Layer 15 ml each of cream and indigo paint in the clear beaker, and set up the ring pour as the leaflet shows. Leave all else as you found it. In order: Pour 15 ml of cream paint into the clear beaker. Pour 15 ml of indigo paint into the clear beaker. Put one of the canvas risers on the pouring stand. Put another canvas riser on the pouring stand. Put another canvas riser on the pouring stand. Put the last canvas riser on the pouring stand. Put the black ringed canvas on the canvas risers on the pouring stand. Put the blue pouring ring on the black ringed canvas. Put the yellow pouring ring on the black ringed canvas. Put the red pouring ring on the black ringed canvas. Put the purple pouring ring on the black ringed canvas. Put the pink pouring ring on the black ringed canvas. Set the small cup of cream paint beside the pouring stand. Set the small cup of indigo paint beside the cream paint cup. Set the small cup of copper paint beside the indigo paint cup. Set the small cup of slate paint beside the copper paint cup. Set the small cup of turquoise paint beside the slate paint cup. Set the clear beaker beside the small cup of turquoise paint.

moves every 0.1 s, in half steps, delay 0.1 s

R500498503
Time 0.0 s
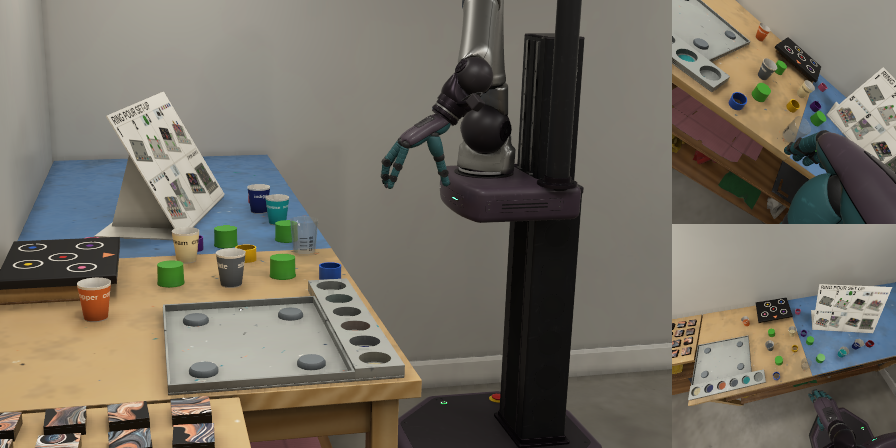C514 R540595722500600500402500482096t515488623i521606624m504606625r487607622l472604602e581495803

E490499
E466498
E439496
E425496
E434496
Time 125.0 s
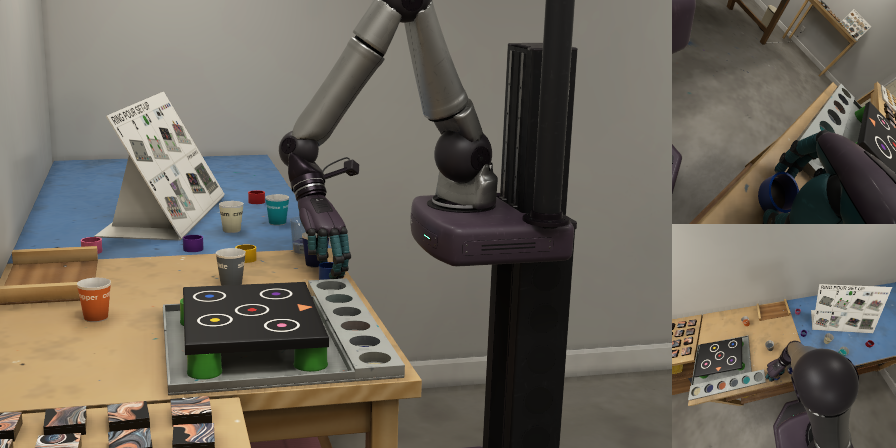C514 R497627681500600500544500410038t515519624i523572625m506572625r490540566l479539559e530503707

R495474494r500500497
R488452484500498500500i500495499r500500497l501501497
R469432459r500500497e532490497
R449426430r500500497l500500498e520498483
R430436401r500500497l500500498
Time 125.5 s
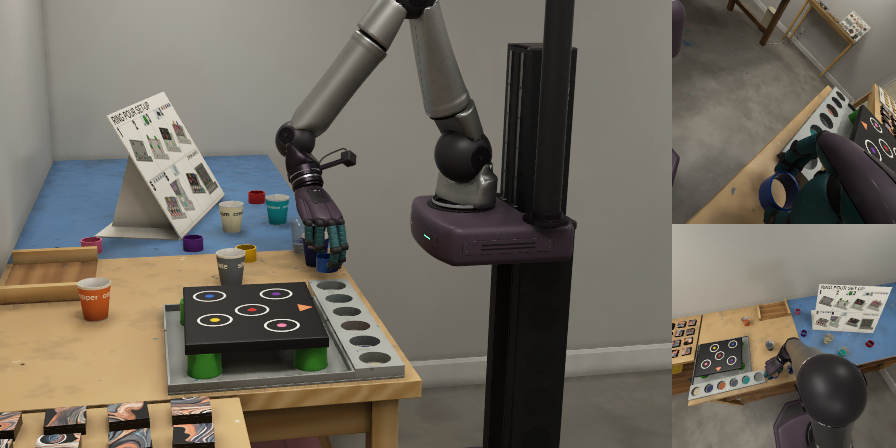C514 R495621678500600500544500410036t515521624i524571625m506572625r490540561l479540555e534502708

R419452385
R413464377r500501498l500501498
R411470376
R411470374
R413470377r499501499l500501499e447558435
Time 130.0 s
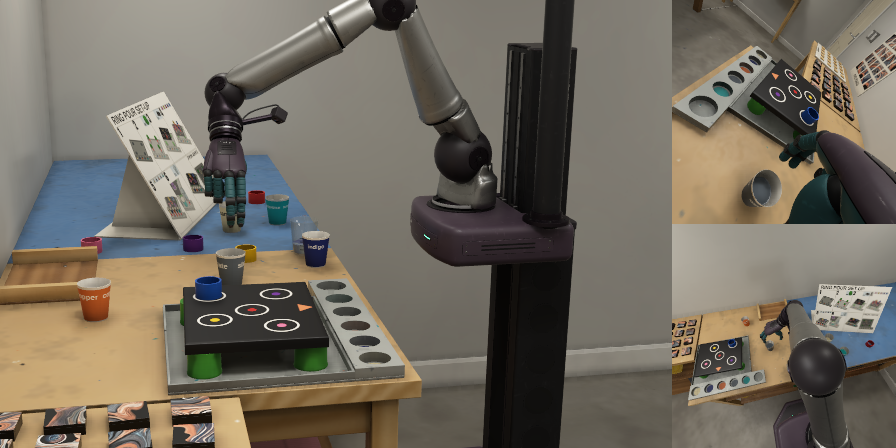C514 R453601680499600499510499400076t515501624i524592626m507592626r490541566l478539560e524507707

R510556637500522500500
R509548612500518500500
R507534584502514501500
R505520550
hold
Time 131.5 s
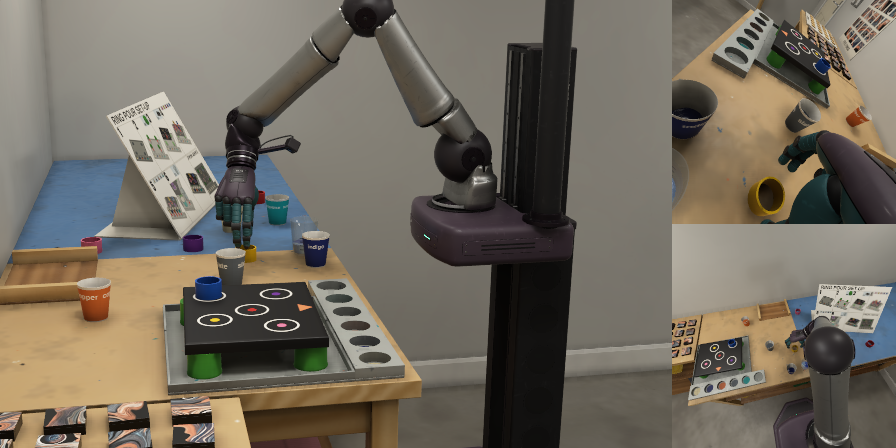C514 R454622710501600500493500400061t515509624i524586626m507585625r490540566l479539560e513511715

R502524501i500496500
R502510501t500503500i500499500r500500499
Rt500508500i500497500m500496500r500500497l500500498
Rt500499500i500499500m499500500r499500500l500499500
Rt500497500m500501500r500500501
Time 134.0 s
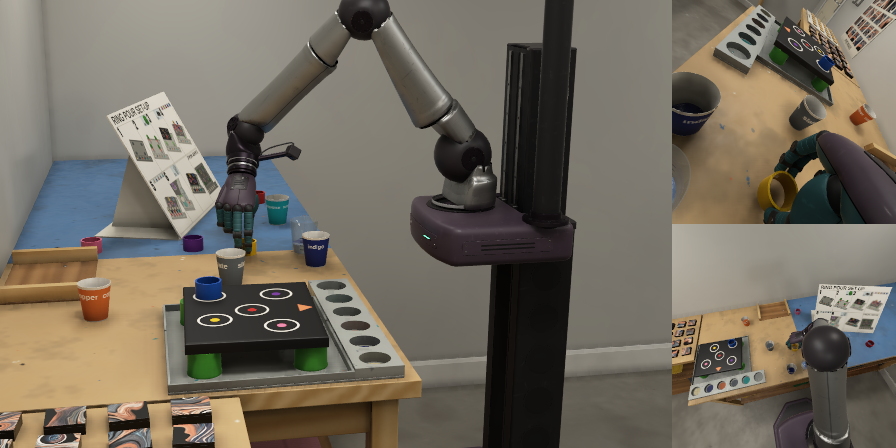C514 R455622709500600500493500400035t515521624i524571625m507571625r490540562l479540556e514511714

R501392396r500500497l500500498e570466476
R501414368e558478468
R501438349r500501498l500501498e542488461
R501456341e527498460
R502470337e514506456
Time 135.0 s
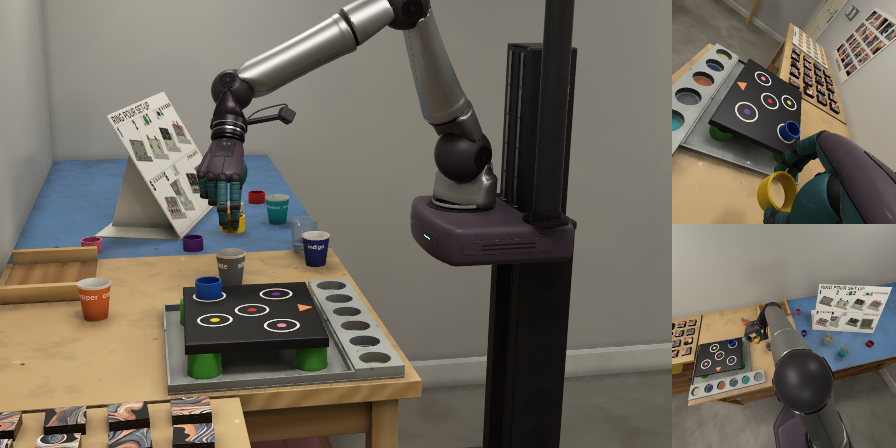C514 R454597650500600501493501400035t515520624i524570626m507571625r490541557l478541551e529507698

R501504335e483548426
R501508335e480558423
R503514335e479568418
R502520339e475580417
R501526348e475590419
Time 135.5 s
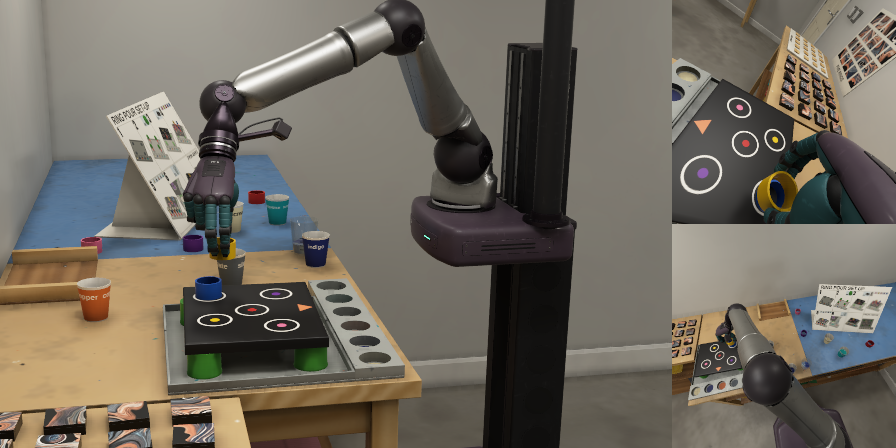C514 R454598617500600501493501400035t515520624i524570626m507571625r490543556l478542551e525518682

R500532370e473588431
R500534406e479574447
R501530444
R499518477
hold
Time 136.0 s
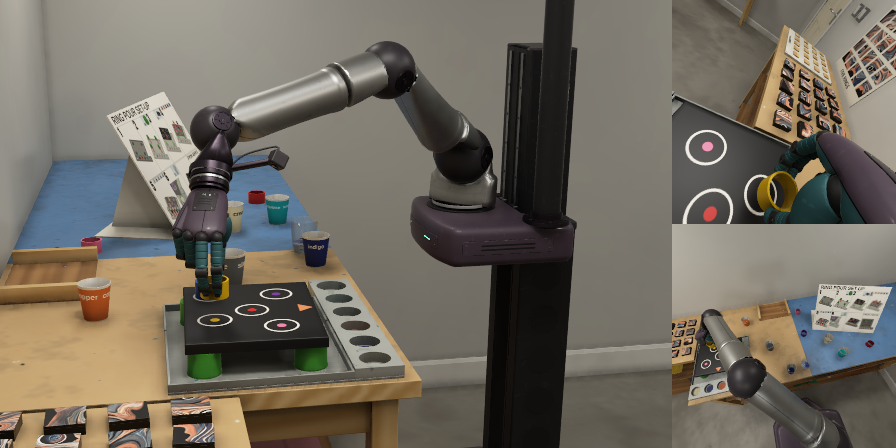C514 R454605587500600501493501400035t515520624i524570626m507571625r490543556l478542551e521535668

hold
hold
R501498503
R501504503
R503516505499500497500
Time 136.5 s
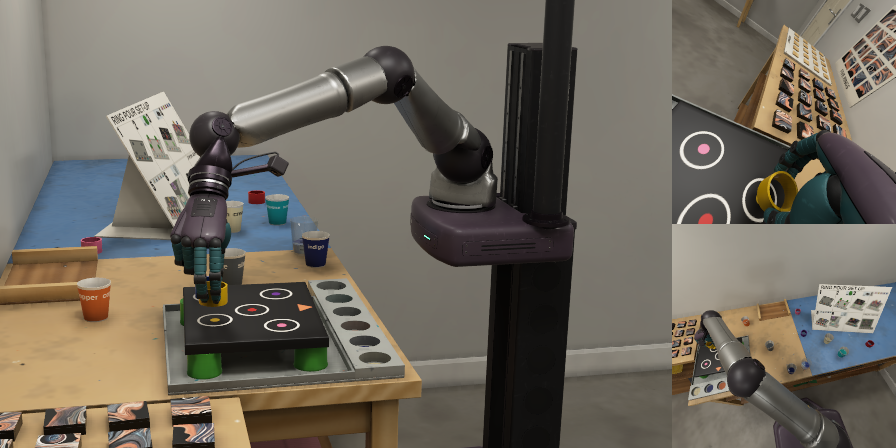C514 R454606586500600500493500400035t515520624i524570626m507571625r490543556l478542551e521536667

R503528505
R503532505
R503528503499500497500
R501520503
R501514503
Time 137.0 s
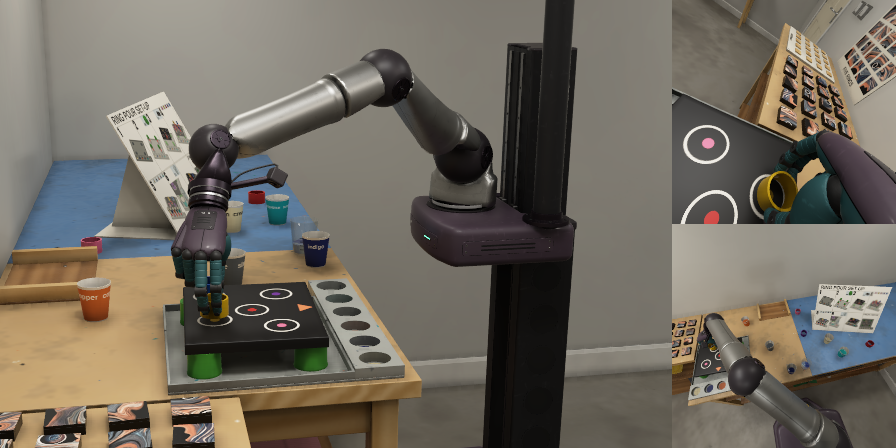C514 R454611586501600500493500400035t515520624i524570626m507571625r490543556l478542551e519537667

hold
hold
hold
R501498503t501506499i500497499m500497499
Rt501500500i500499500m500499500
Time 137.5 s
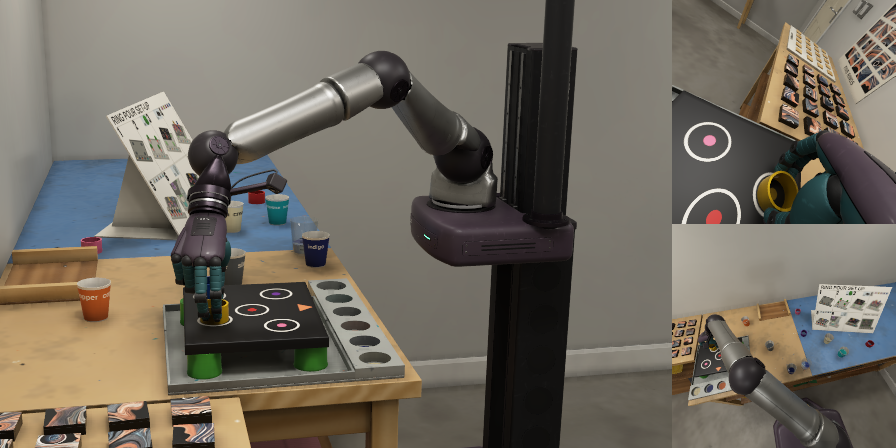C514 R454613586502600499493499400035t515520624i524570626m507571625r490543556l478542551e519538667

Rt500498500i500502500m500502500
R501494504t500496500i500504500m500504500
R502478515t500490500i500512500m500511500r500499502l500499502
R501458530t500482500i500520500m500519500r500500504l500499504
R500446552500502500500t500486500i500516500r500499503l500499503
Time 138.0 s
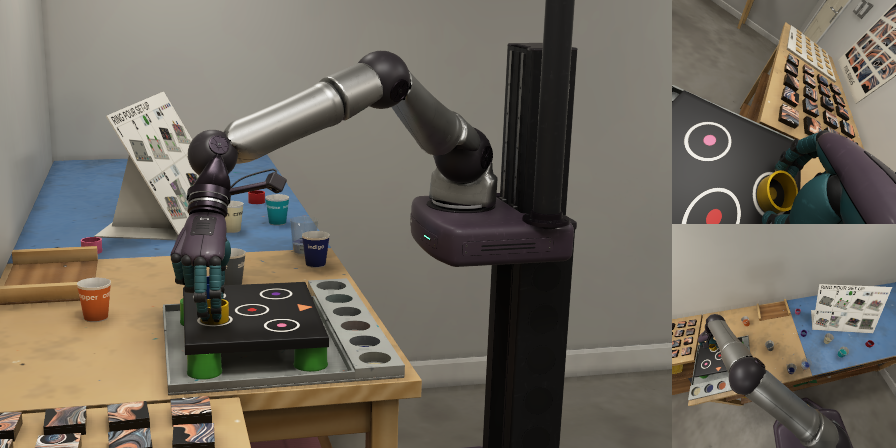C514 R454612587502600499493500400046t515515624i524576626m507576625r490543556l478541552e519537667

R500448573500504500500t500493500r500498506l501498503
R500450602502506501500r500498505l501498503e527430548
R499452625502508501500r500499505l501499503e532422560
R499452646502510501500r500500502e535420569
R499456659500510500500r500500502l500500502e533422577
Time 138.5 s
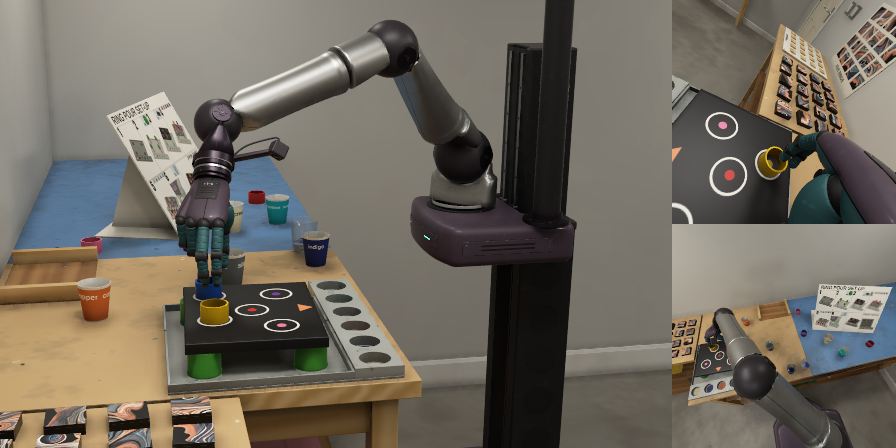C514 R454603600502600499490500400075t515502625i524592626m507592625r490540564l479539557e524523677

R498460667500510500500e531430581
R498464669500510500500e530440578
R497468671502510501500
R497470671503510499500
R498474669503508499500
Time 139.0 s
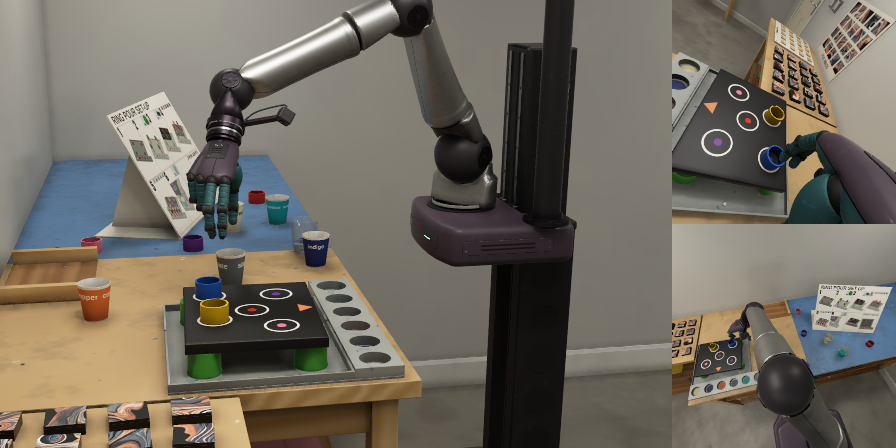C514 R453593638501600499482499402075t515502625i524592626m507592625r490540566l479538559e531508694

R497478671501510498500
R497482671500510500500e519476554
R499484671500510500500e515482547
R499488671502510501500
R499492671502510501500
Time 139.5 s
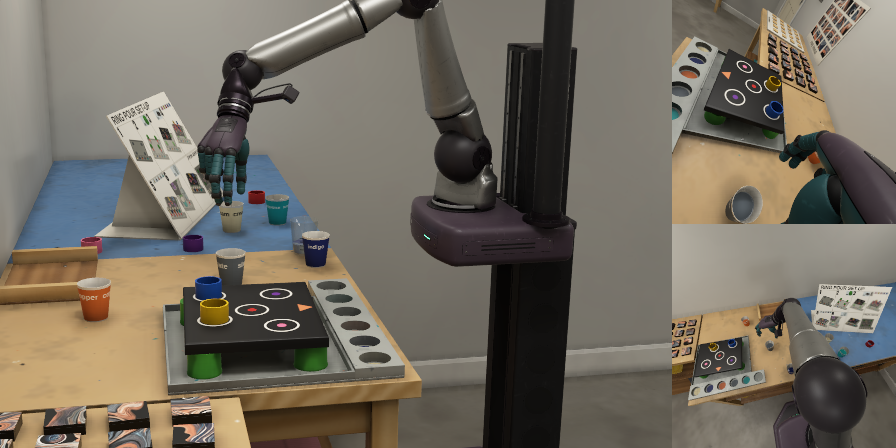C514 R452589675501600499475499403075t515502625i524592626m507592625r490540566l479538559e536501708

R497498673503510499500
R497502671500510500500
R497506671501510498500e466508527
R499510671500510500500e458512527
R498514669502510501500e447518530
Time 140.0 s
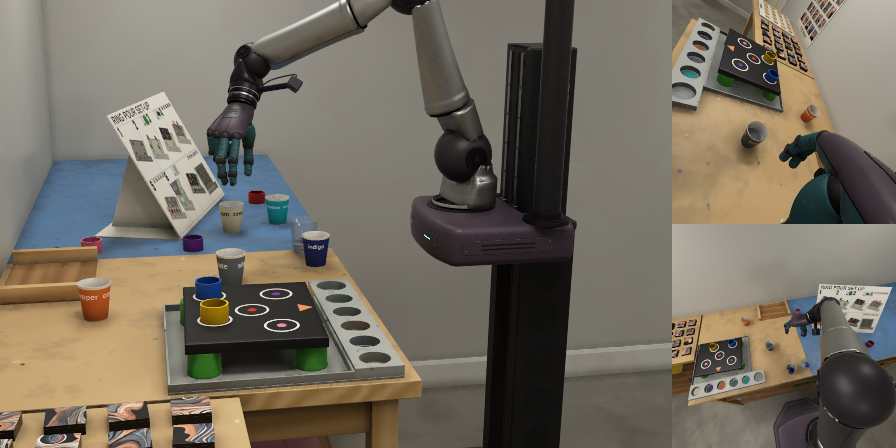C514 R452588708500600499468499405075t515502625i524592626m507592625r490540566l479538559e533500717

R498518669502510501500e440524538
R498522669502510501500e434530544
R498526669500510500500e429536553
R498530667500510500500e426542563
R499534665500510500500e427550574
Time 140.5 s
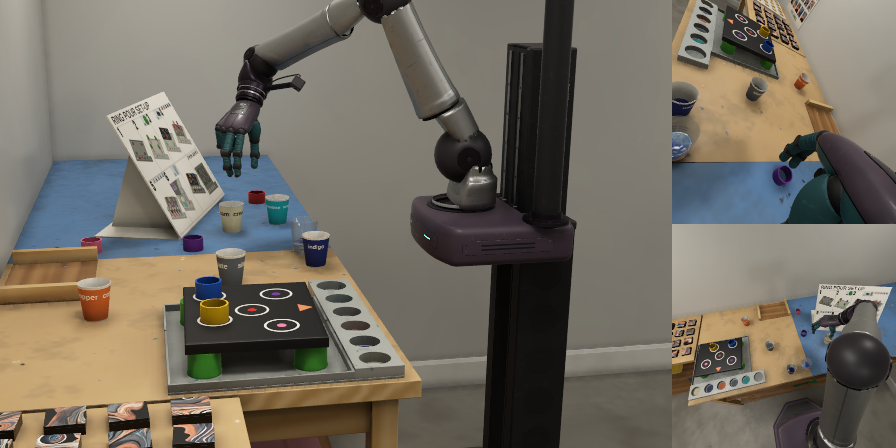C514 R451592745500600500461500408075t515502625i524592626m507592625r490540566l479538559e520506725

R499536665502510501500e430556583
R499538665502510501500e436562591
R499540665502510501500e444568600
R500540663502510501500e454576609
R500540663500510500500e464584617
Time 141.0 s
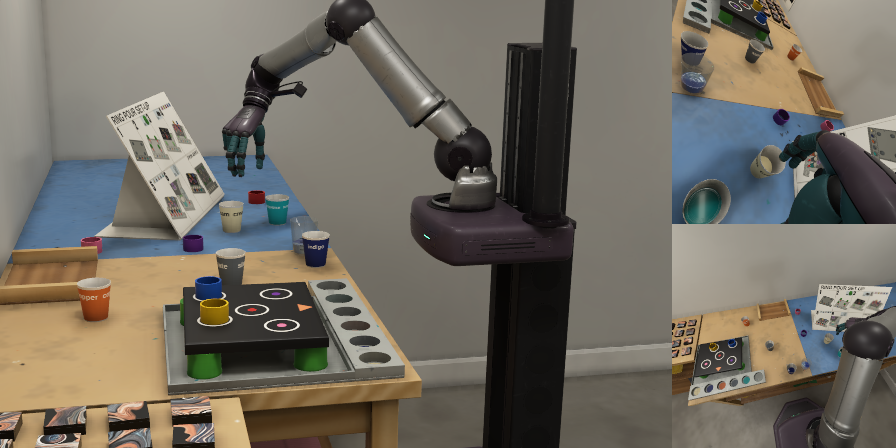C514 R450601785500600500453500411075t515502625i524592626m507592625r490540566l479538559e505518744

R500540663502510501500e475592622
R498540661502510501500e488598626
R501538653501510503500e501604626
R501530626501508503500
R502524595499506502500
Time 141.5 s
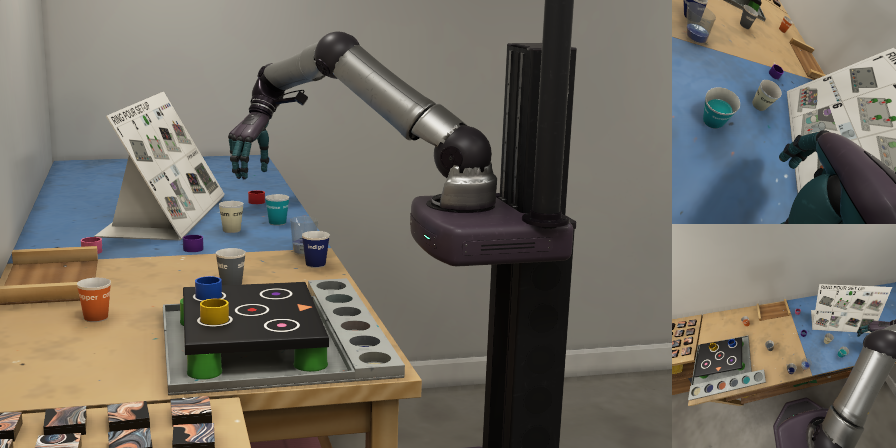C514 R449609817501600500448500415075t515502625i524592626m507592625r490540566l479538559e500538770

R500512552
R501504523502502501500
hold
hold
hold
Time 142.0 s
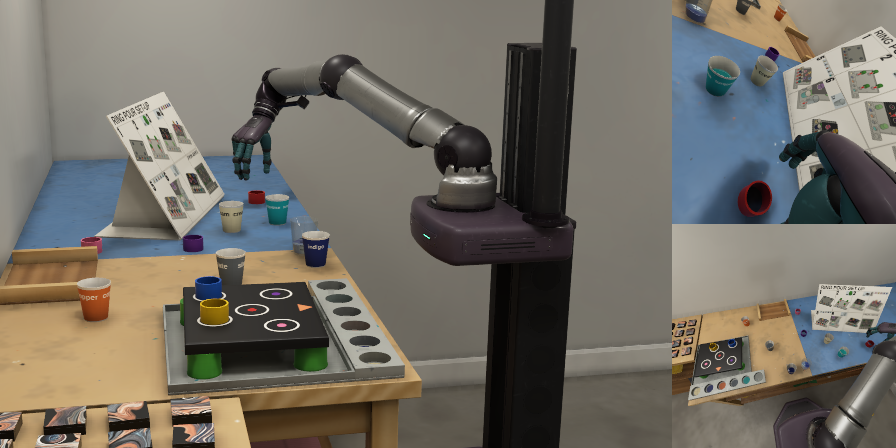C514 R449613833500600500445500417075t515502625i524592626m507592625r490540566l479538559e503549782

hold
hold
R503498497
hold
hold
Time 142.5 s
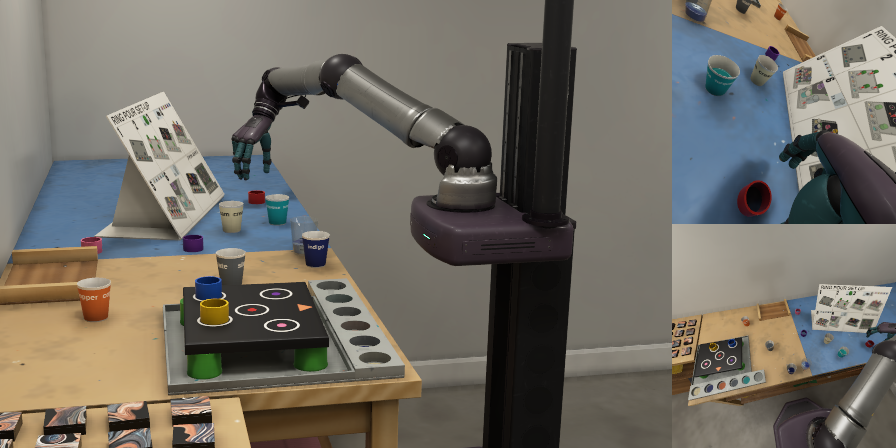C514 R449613833500600500445500417075t515502625i524592626m507592625r490540566l479538559e503549782

hold
R506516495t500505500i500495500m500494500
R508536494t500501500i499500500m500499500
R506558495498502499500t500505500i499498500m500497500r500500499l500501499
R505564497i500496500m500495500r499500500l500501500
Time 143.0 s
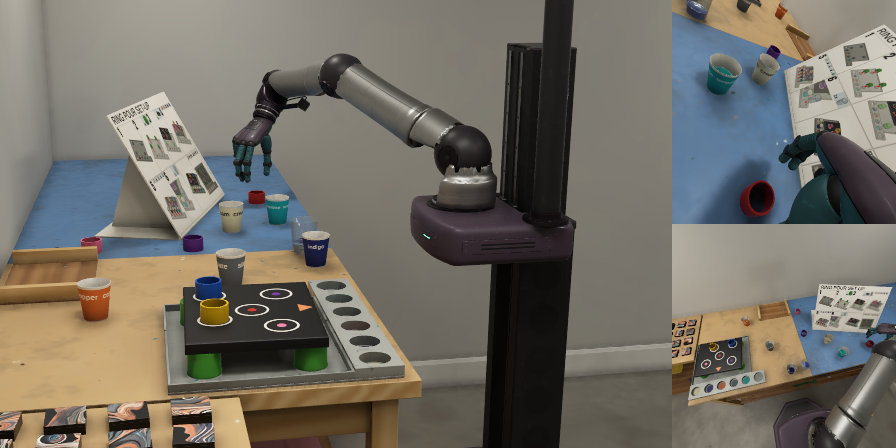C514 R450615833500600501445500417070t515504625i524589626m507589625r490540566l479538559e502549781

R503558499i500491500m500495500r499500500
R503544497t500503500i500496500m500495500r500500501
R503524499t500503500i500496500m500497500r501500500
R503510499t500503500
Rt500503500
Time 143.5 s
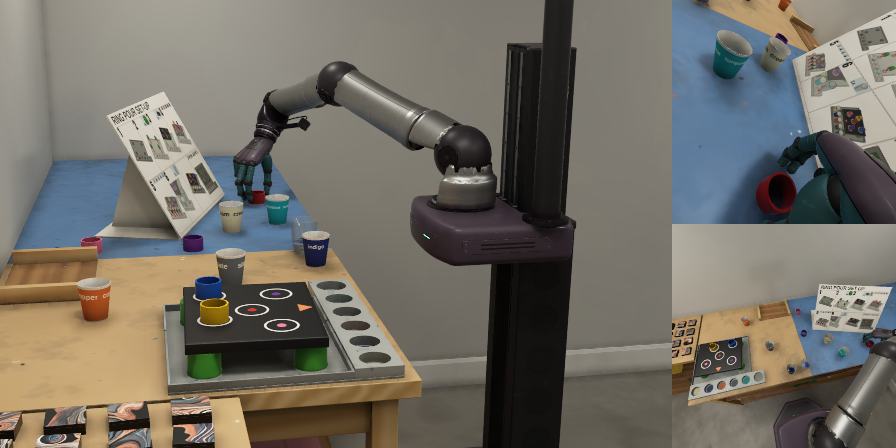C514 R450626833500600500444500417060t515508625i523583626m507583625r490540566l478539559e501553782

Rt500503500i500499500m500497500
Rm500499500
Rt500503500i500497500m500498500
Rt500504500i500495500m500495500
Rt500504500i500495500
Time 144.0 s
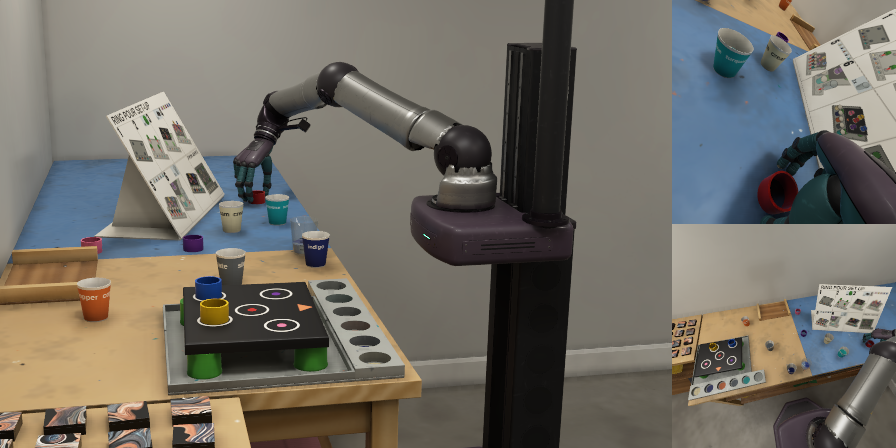C514 R450627833500600500444500417053t515513625i523581626m507580625r490540566l478539559e501553782

Rt499504500i500494500m500495500
Rt499504500i500494500m500495500
Rt500504500i500494500m500495500
Rt500505500i500494500m500495500
Rt500500499i500494500m500498500
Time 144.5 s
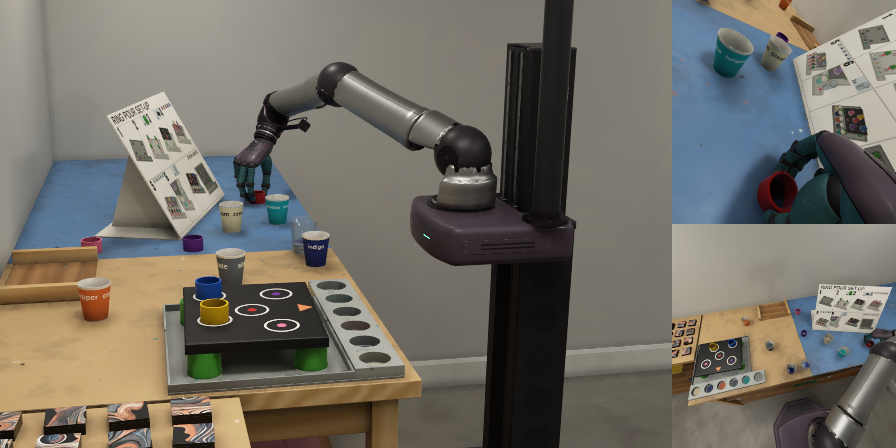C514 R450627833500600500444500417038t515518625i524572626m506572625r490540566l478539559e501553782

Rt500505499i500498499
Rt501510499i500497499m500497499r500500498l501500498
R501494496t501513498m500496498r500500497
R501476484t501509499i499496499m500497499l501500497
R501454463502498501500m500496499r500500497
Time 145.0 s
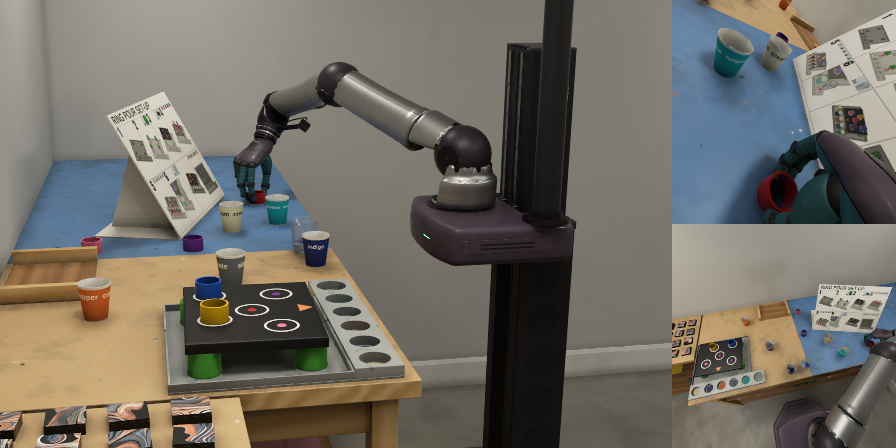C514 R450627833500600500444500417036t515519624i524570626m507571626r491540565l479539558e501553782

R498436424502494501500i499495499r500500497l500500498e486424429
R497430388502492501500l500500498e485406401
R494434358500490500500t501509499r499500497l500500498e490400384
R496442346500490500500t501510498i499494498m500495498l500501498e500402379
R495450339498488499500t501511498r500501497l500501498e511412382
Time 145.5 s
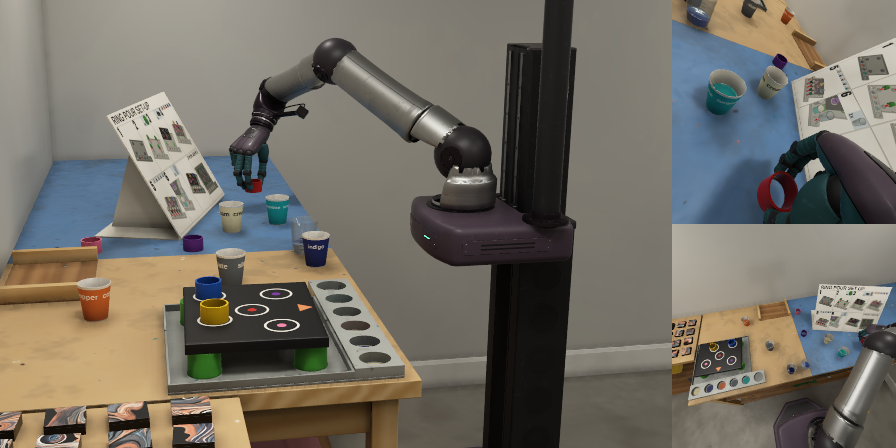C514 R449615816500600501447500415036t515520625i524570626m507571625r490540560l479540554e499537767

R494456337498490499500i499494499l500501498e521420385
R494460337498490499500t501512498r500501498l500501498e530428390
R495464335500490500500e537434394
R495466335500488500500e545440403
R495468333500488500500r500501499e551446411
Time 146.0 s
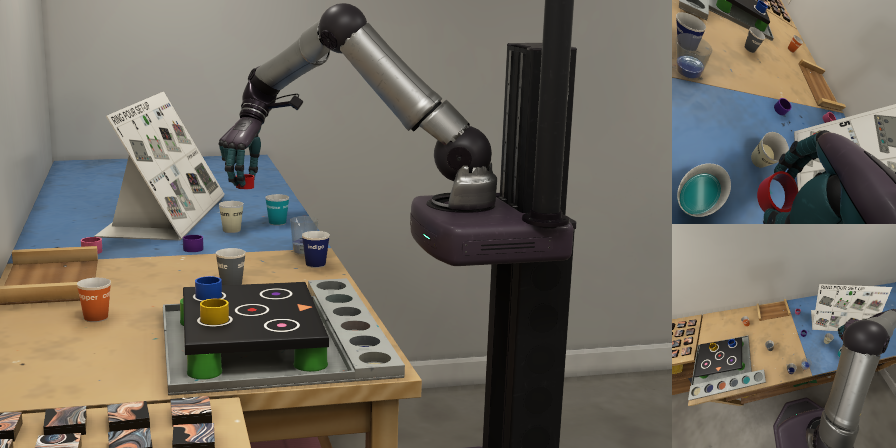C514 R447606781500600500454500411035t515520624i524570626m507571625r490541557l478541551e504519742

R497470334498490499500e555452419
R499474334498490499500e557458425
R501476335498490499500r499501499e557464432
R503478334500488500500e556468440
R507480335500488500500e556472446
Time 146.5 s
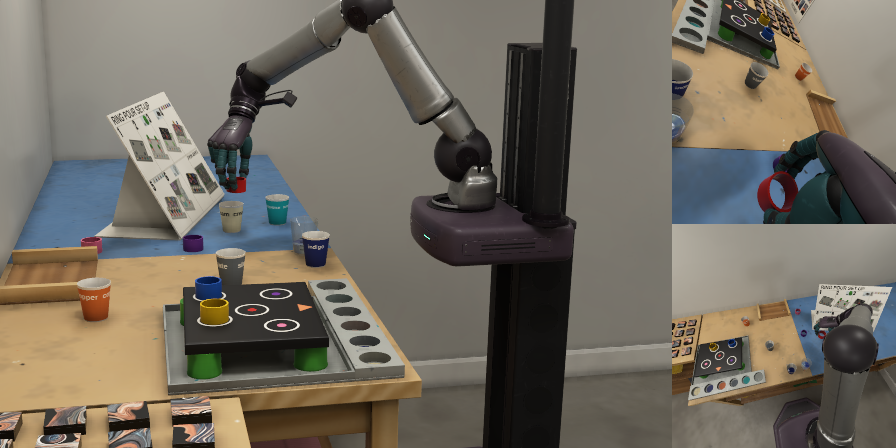C514 R446600744500600500461500408035t515520624i524570626m507571625r490542556l478541551e516509724

R510482333500490500500e555476452
R514486335500490500500e549482457
R514488335498490499500e543486461
R518492334497490501500e537490463
R520494334497490501500
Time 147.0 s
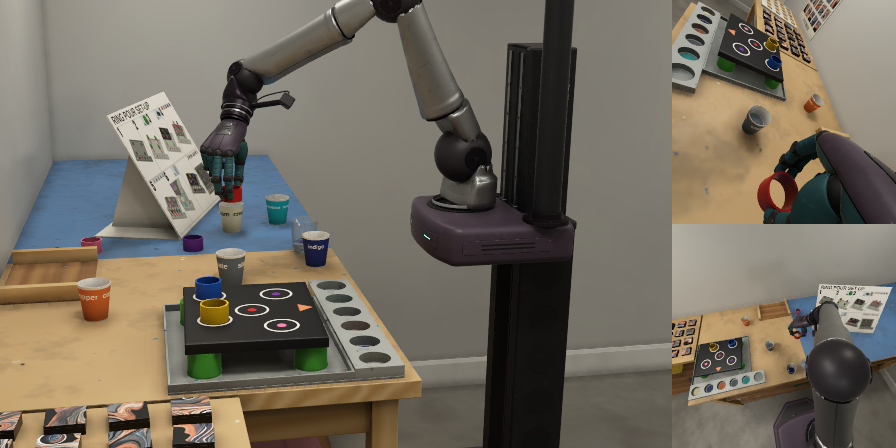C514 R448597708500600501469501405035t515520624i524570626m507571625r490543556l478541551e527504713

R524496336499490502500
R526500336500490500500
R528502337500488500500e514508456
R530504337500488500500e509512450
R531506338499490502500e506516447
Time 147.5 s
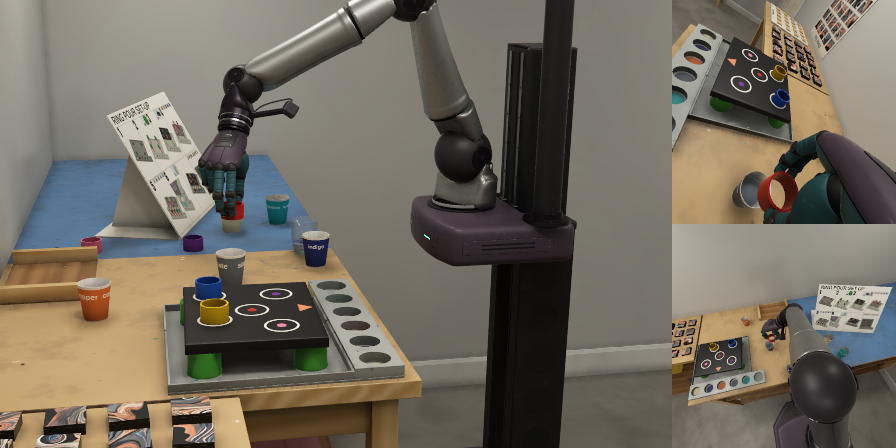C514 R453597671500600501476501403035t515520624i524570626m507571625r490543556l478541551e533503705

R534508337497490501500e505520445
R536510337497490501500
R535512339498490499500
R535514339500490500500
R535516341500490500500e494544425
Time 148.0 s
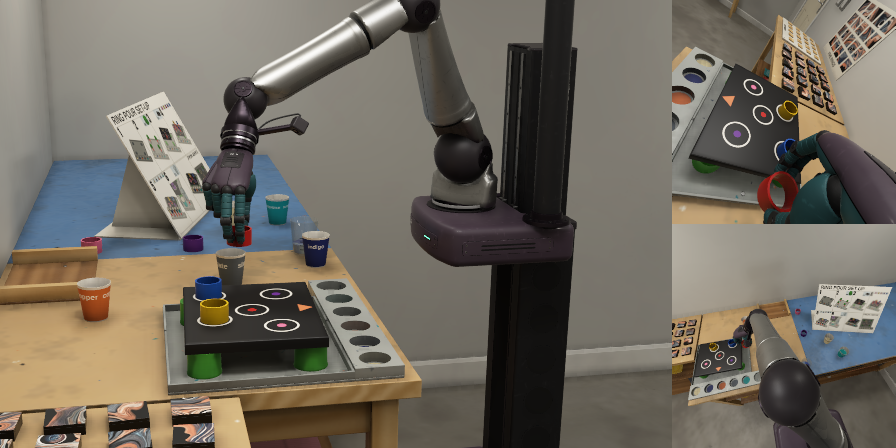C514 R459599639500600501484501401035t515520624i524570626m507571625r490543556l478541551e533508693

R534518343497490501500e495550423
R532522355497490501500e494554425
R525526386497492501500
R519526420
R511518459
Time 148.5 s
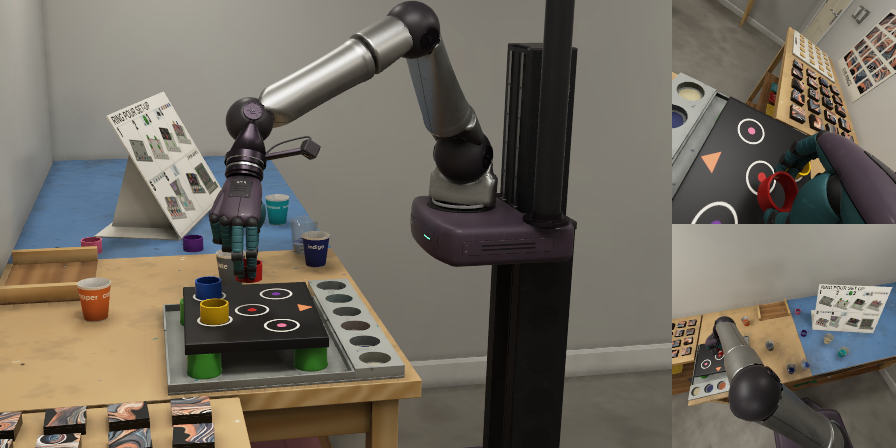C514 R466604602500600501492501400035t515520624i524570626m507571625r490543556l478541551e532518677

R505508485497498501500
hold
hold
R501498503500500500500
hold
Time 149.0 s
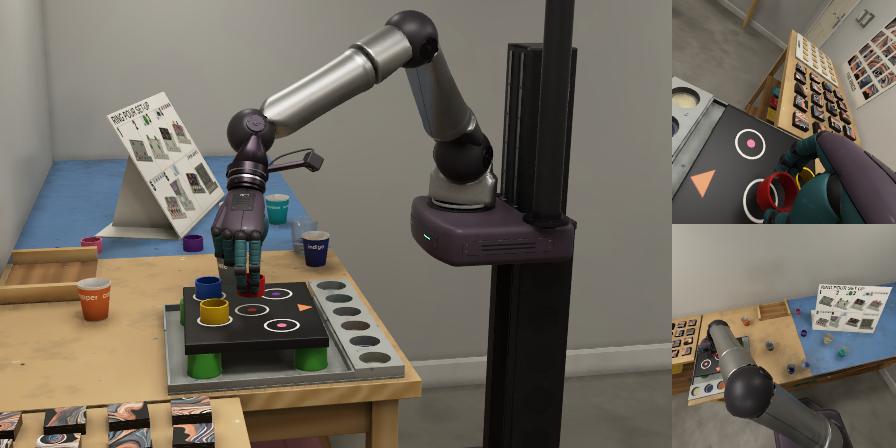C514 R467606597500600500493500400035t515520624i524570626m507571625r490543556l478541551e531521674

hold
R501510504499500497500
R501522504499500496500
R501530504500500494500
R501528503
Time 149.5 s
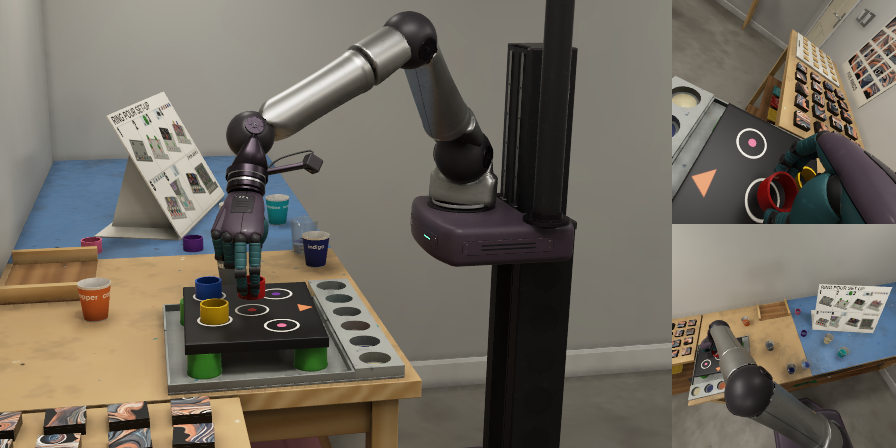C514 R467608597501600500493500400035t515520624i524570626m507571625r490543556l478541551e530522674

R503524503
R503520503
hold
hold
Rt502512498m499496500r500501500
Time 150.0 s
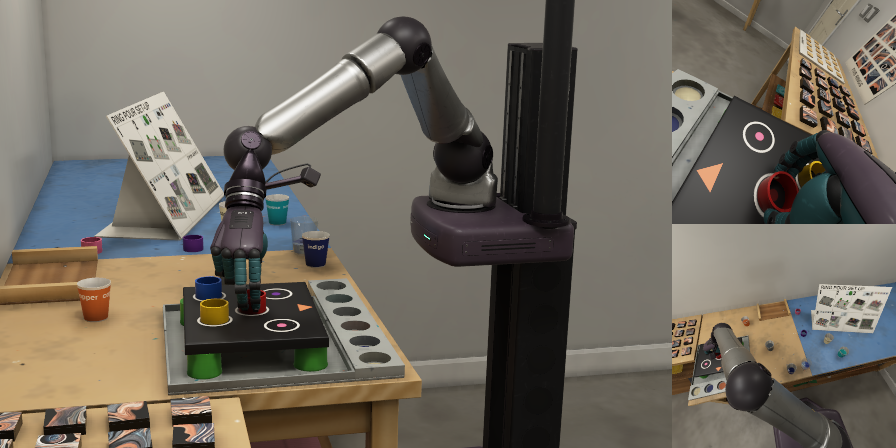C514 R467613597503600500493500400035t515520624i524570626m507571625r490543556l478541551e528524673

hold
hold
hold
Rt501506499i500497499m500498499
R499498502t499500500i500499500m501500500
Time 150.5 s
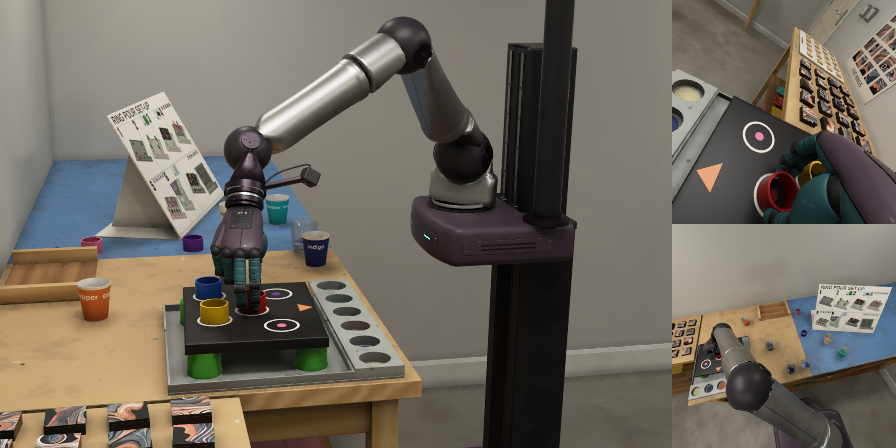C514 R467613597503600500493500400035t515520624i524570626m506571625r490543556l478541551e528524673

Rt500498500i500502500m500502500
R501494504t500496500i500504500m500504500
R498478512t500490500i500513500m500512500r500499502l500499501
R494456525t500482500i500521500m500520500r500498505l501497503
R488446546t500487500i500516500m500516500r500499504l501498505
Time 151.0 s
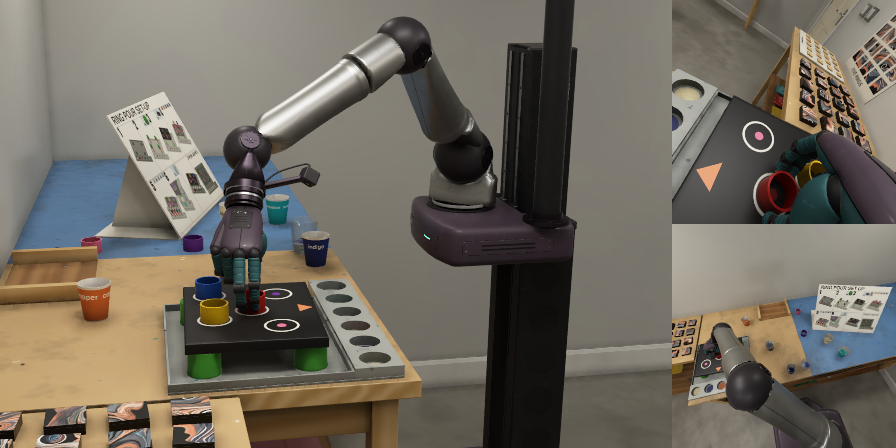C514 R467613597503600500494500400047t515514625i524576626m506576626r490543556l478541551e528523673

R482450566r500499506e507470531
R475462587r500499505e503468539
R470470602r500498503l500500502e499468544
R463478625r500500502e492468554
R458484642500500500500r500500502l500500502e487470557
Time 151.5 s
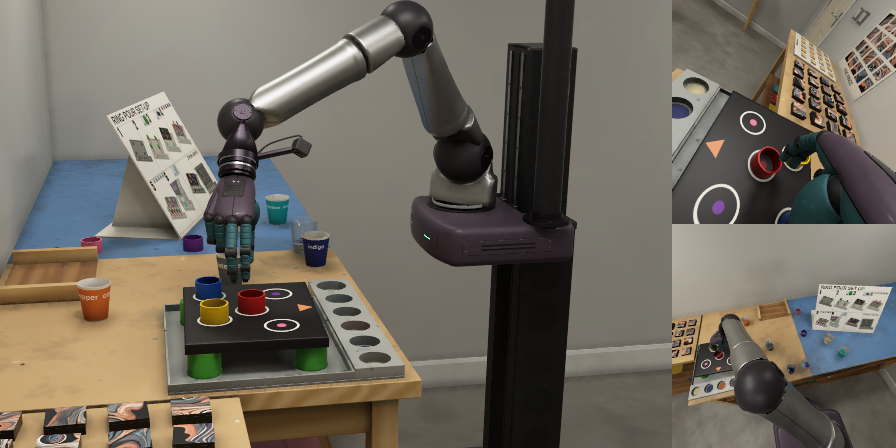C514 R463603612502600500493500400075t515501624i524592626m506592626r490540564l479539557e529516681

R453490653e484474558
R454494655l501500502e478480556
R454500655500500500500e475486553
R454504655e472494550
R451508657501500503500e467500546
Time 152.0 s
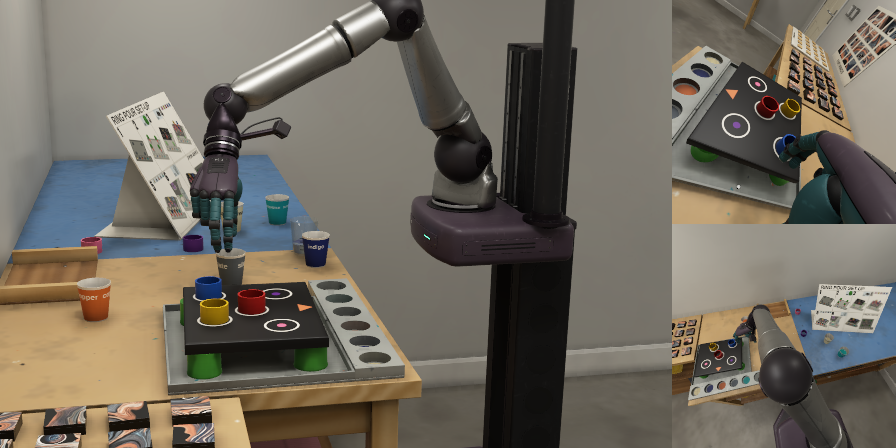C514 R454601640502600500493500400076t515501624i524592626m506592626r490540566l479539559e525511694

R451512657e462504543
R454516655e456510541
R454518655e449516543
R454522655e447524544
R454524655e442528547
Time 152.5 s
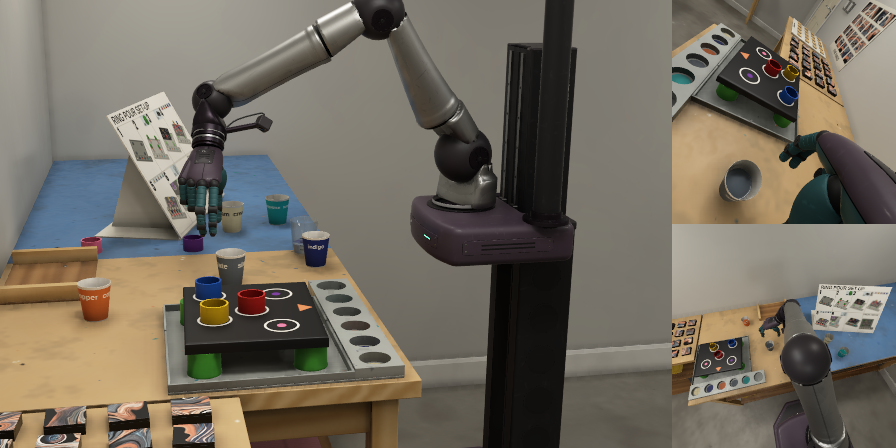C514 R442604677501600500493500400076t515501624i524592626m506592626r490540566l479539560e517511704

R454528653e438534550
R453530653499500502500e435540553
R454530649
R456528641
R466522617
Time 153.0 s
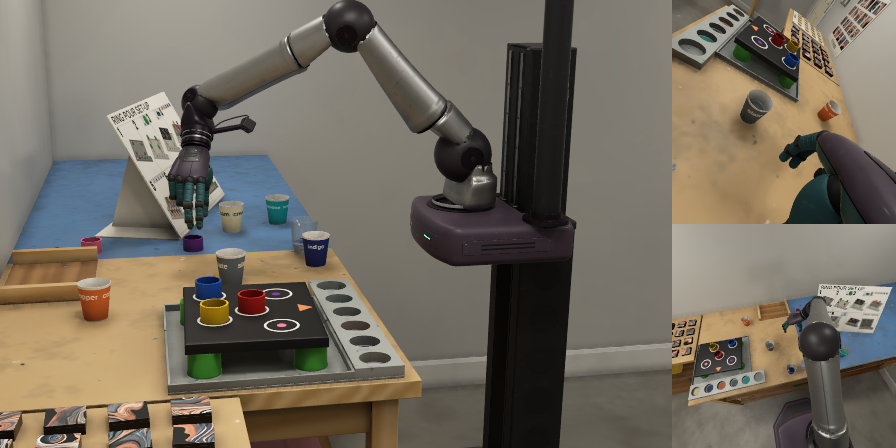C514 R432610707501600500493500400076t515501624i524592626m506592626r490540566l479539560e504519715

R475518588
R486510550
hold
hold
R502498501
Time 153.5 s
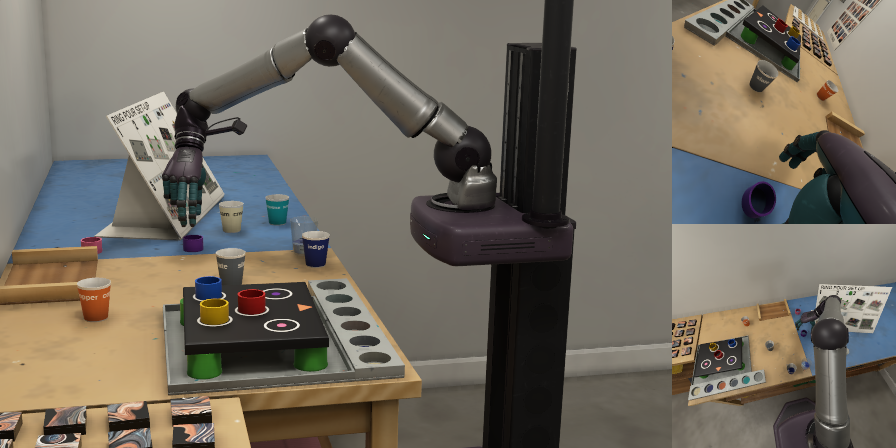C514 R426614728500600499493499400076t515501624i524592626m506592626r490540566l479539560e497525724

hold
hold
hold
hold
hold
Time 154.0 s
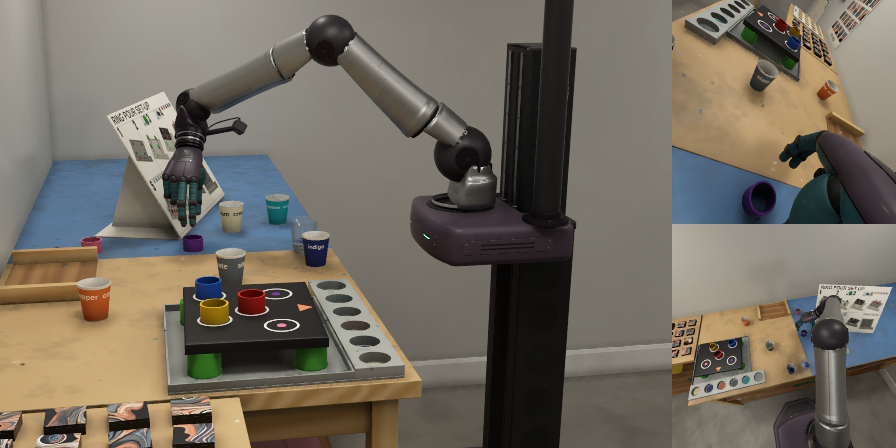C514 R426614728500600500493500400076t515501624i524592626m506592626r490540566l479539560e497525724

hold
R502518501t500511500i500490500m500489500
R501538498t500504500i500499500m500498500r500500499e487518494
R501556498502502501500t500502500i500498500m500497500e481524494
R501558498t500503500i500496500m500495500e481526494
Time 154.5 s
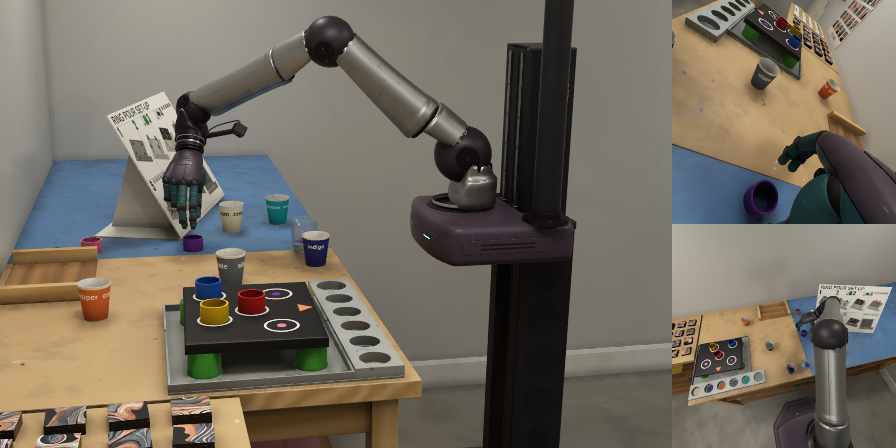C514 R426615728500600500493500400065t515507625i524586626m506587626r490540566l479539560e496526724

R502550501i500497500m500495500e484522499
R502538501i500496500m500496500e485518500
R502522501t500499500i500501500
Rt500504500i500498500m500497500l500500499
Rt500502500i500498500m500499500l500500501
